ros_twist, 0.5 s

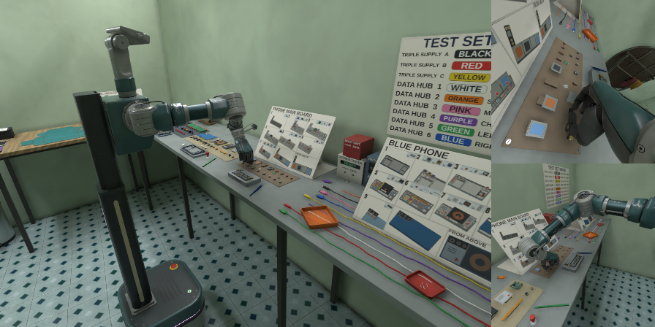R 544 -125 14, 2 -5 -100, -23 -97 4, 0, tips 18 35 106, 18 57 108, 7 44 70, -10 41 62, -21 40 56. Base. Camera -192 -1189 565, 51 76 -39, 82 -58 -5

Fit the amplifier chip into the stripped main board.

twist: {linear: {x: -0.122, y: -0.063, z: 0.034}, angular: {x: -0.01, y: 0.02, z: 0.11}}
gripper: {position: 0.000}
thumb: {thumb_x: 0.000, thumb_y: 0.000, thumb_z: 0.000}
index: {index_x: 0.000, index_y: 0.000, index_z: 0.000}
middle: {middle_x: 0.000, middle_y: 0.000, middle_z: 0.000}
ring: {ring_x: 0.000, ring_y: 0.000, ring_z: 0.000}
little: {little_x: 0.000, little_y: 0.000, little_z: 0.000}
cmd_vel: {linear: {x: 0.000, y: 0.000}, angular: {z: 0.000}}
